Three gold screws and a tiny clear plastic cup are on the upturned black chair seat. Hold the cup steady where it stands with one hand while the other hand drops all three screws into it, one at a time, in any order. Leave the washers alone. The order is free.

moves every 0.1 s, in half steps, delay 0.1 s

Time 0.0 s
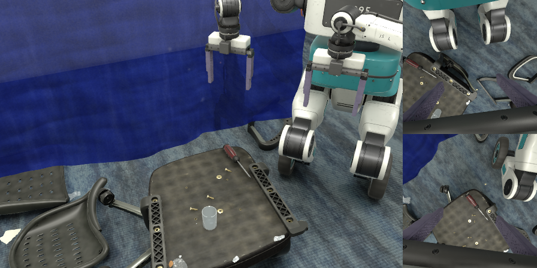C536 R518655536500600500590500457128e513550601 L589650484500600500590500457128e650593440

hold
R500504500 L500504500
R500514500e500514500 L500514500e500514500
R500520500e501522502 L500520500e500522500
R500514500e503516501 L500514500
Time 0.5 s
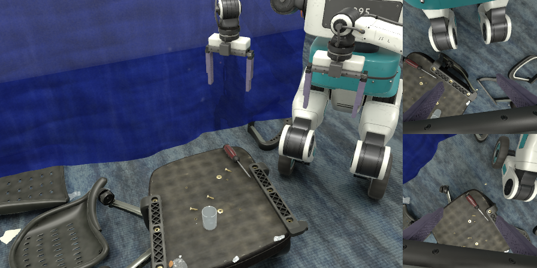C536 R518657536500600500590500457128e513551601 L590653484500600500590500457128e650594440

hold
hold
hold
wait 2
R496502495498502501500
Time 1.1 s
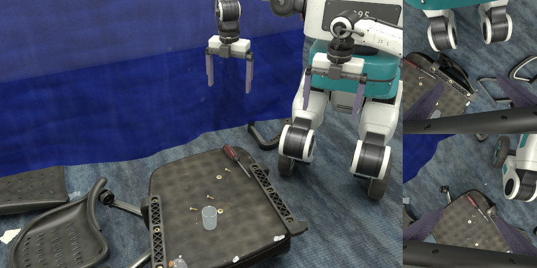C536 R518658536500600500590500457128e513553601 L589653484500600500590500457128e650596440

R488502489496504499500e493514505
R481502483496508499500e486526509
R474504475494512500500e482534508
R465504468489514500500e480542509
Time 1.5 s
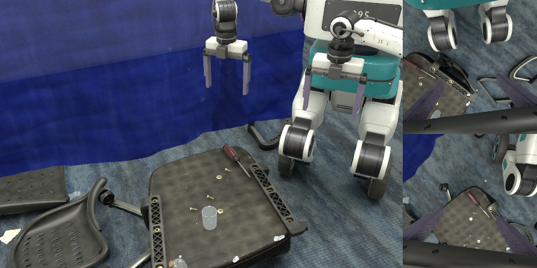C536 R515658533500600497588498452128e511556602 L589654484500600500590500457128e650596440

R460506463489518498500e476550510 L500500500
R454510459489520498500e472560505
R451516456489522498500e470568500
R449518450489524498500e468574494
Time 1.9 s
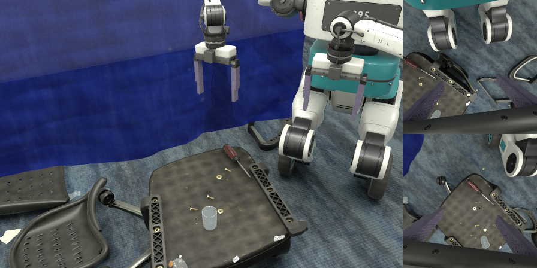C536 R508660525501599490582493443128e506567603 L589654484500600500590500457128e650596440

R447524446489526498500e469580483
R449530444490528495500e470584475
R454534440492528494500e470586468
R460536434494526494500
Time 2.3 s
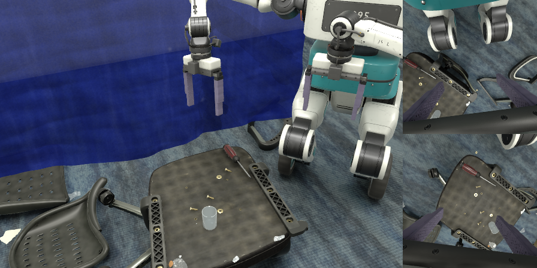C536 R495666512502598481566484427128e499585600 L589654484500600500590500457128e650596440

R467540429495524493500
R474546424499524492500e479580429
R482544419502524493500e485572421
R490540417503520497500e491562412
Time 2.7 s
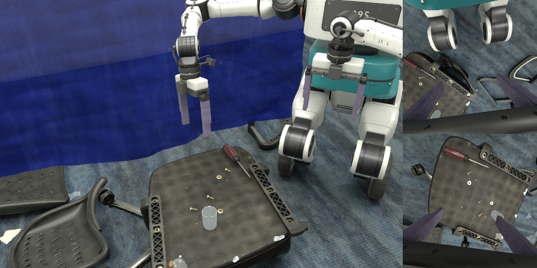C536 R489675496505598479550479416128e494604587 L589654484500600500590500457128e650596440

R499540418506518498500e496552410
R506534415506516500500e502544404
R513526417507514502500e508536402
R518520419508514504500e512526402
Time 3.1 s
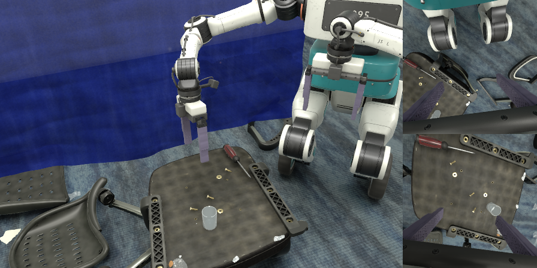C536 R490684477505598483538483409128e493617566 L589654484500600500590500457128e649596440

R520512423509512507500e518516405
R521506427510510509500e521508410
R521500433508508510500e524502417
R522494441506508511500e525498426
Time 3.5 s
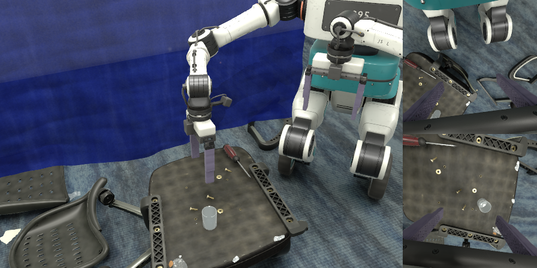C536 R494686461498600491531492405128e497621545 L589654484500600500590500457128e649596440

R520490448506506511500e525494438
R518490455503506509500e523492443
R515488463503504509500
R511488471503504508500
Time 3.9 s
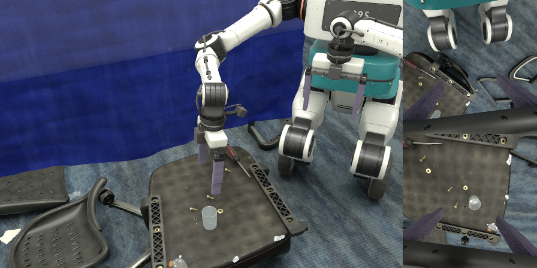C536 R499684450491599495526498403128e503620530 L589654484500600500590500457128e649596440

R508492480502502506500
R504496488
R504498494499500503500
hold
